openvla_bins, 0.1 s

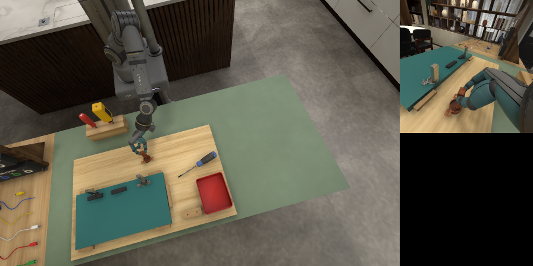R -263 87 898, 25 82 51, -94 34 -8, 6, tips 13 26 104, 13 52 105, 5 37 61. Base. Camera 1774, -8 -42 -90

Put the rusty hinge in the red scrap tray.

128 127 126 128 128 128 0 128 128 128 128 128 128 128 128 127 128 128 128
